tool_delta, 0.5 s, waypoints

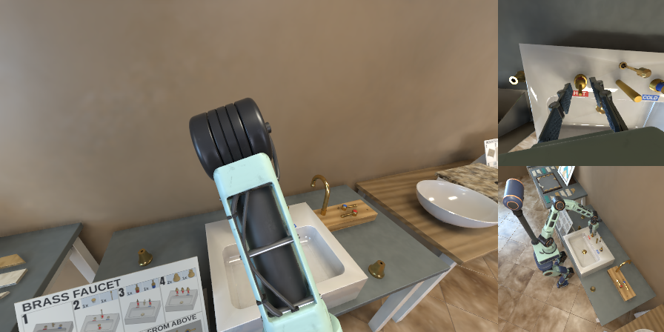R -27 567 524, -1 100 0, 82 1 58, 43. Base. Camera 763, 0 51 86, 100 0 0

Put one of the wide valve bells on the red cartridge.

R510481432500500493513 B500500500
